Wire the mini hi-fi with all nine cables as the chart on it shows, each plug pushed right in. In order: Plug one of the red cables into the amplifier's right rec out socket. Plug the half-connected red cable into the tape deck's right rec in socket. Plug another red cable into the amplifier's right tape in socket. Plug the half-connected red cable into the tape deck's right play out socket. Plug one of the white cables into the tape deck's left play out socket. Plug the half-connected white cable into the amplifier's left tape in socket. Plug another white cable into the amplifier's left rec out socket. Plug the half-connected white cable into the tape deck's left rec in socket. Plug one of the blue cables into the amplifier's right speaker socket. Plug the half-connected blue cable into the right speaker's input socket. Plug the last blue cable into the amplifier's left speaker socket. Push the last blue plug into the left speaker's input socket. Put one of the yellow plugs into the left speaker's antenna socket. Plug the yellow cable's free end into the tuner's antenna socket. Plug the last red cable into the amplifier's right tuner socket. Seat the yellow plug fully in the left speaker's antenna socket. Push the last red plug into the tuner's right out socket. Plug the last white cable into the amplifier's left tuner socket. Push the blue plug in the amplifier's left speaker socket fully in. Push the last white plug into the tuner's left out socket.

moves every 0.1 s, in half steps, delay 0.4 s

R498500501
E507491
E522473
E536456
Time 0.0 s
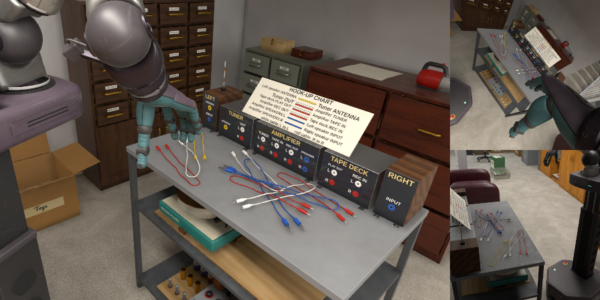C528 R482572395500600500539500592096t515488623i521606624m504606625r487607622l472604602e451475439

E538455
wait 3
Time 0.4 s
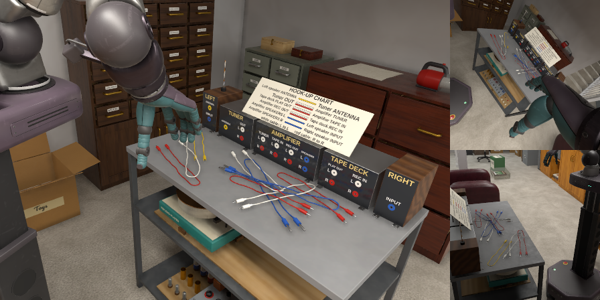C528 R482572395500600500539500592096t515488623i521606624m504606625r487607622l472604602e451475439

hold
hold
hold
hold
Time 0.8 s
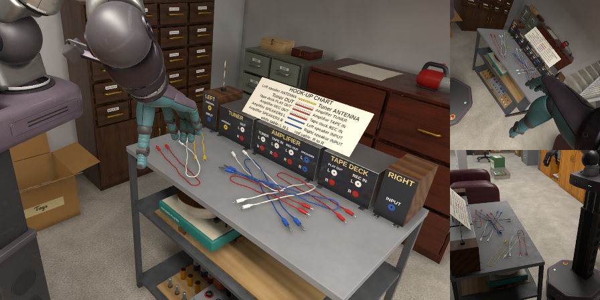C528 R482572395500600500539500592096t515488623i521606624m504606625r487607622l472604602e451475439

R498500501
R498510501e498512501
R498528501e498528501
R499548503e500546500
R497562503e504558498
R497568503e506562498
R498562501e504560498
R498558501e502558499
